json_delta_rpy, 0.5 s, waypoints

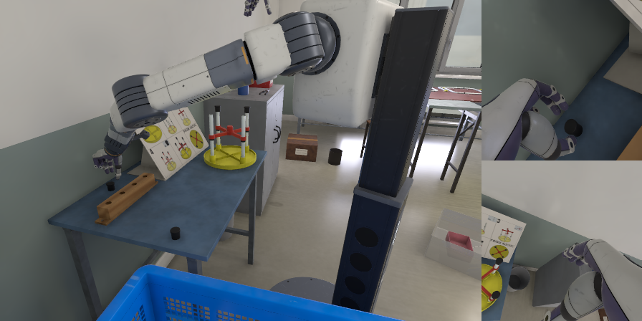R 544 -307 1373, 0 0 -100, 100 0 0, 96, tips 15 -12 123, 21 106 124, 4 106 125, -13 107 122, -28 104 102. L 721 335 811, 15 0 -99, -99 1 -15, 40, tips 15 -19 124, 24 -74 125, 7 -74 125, -10 -40 66, -21 -39 59. Base. Camera -217 753 1273, 57 -71 -41, -78 -63 1

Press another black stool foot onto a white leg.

{"right": {"position": {"x": -0.2, "y": -0.2, "z": -0.2}}, "left": {"position": {"x": 15.3, "y": 12.2, "z": -10.9}, "rotation": {"roll": 0.3, "pitch": -0.6, "yaw": -0.1}, "grip": 0.41, "thumb": {"thumb_x": 0.0, "thumb_y": -0.1, "thumb_z": 0.0}, "middle": {"middle_x": 0.0, "middle_y": 0.1, "middle_z": 0.0}, "ring": {"ring_x": -0.1, "ring_y": -0.1, "ring_z": -0.4}, "little": {"little_x": -0.4, "little_y": 0.0, "little_z": 0.1}}, "base": {"forward": -0.2, "left": -0.1, "turn_left": 0.0}}
